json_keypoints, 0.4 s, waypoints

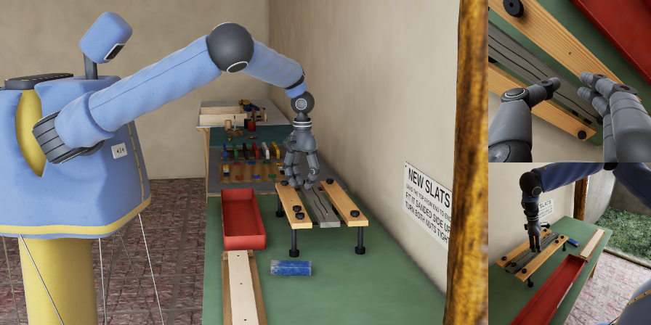R 713 135 170, -1 0 -100, -78 62 1, 32, tips 0 -28 177, 15 27 178, -15 27 178. Base. Camera 925 -1608 650, -22 95 -23, 97 22 -3
{"arm": {"points": [714.1, 134.2, 289.7, 733.6, 118.6, 169.5, 692.8, 151.0, 169.9], "thumb": [0.0, -27.7, 176.8], "index": [15.2, 26.7, 178.3], "middle": [-15.2, 26.9, 178.4]}, "base": [0.0, 0.0, 0.000]}

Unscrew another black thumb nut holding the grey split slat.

{"arm": {"points": [714.0, 187.7, 288.9, 718.4, 163.3, 168.7, 707.7, 214.2, 169.2], "index": [15.2, 26.8, 178.4], "middle": [-15.2, 26.8, 178.5]}}
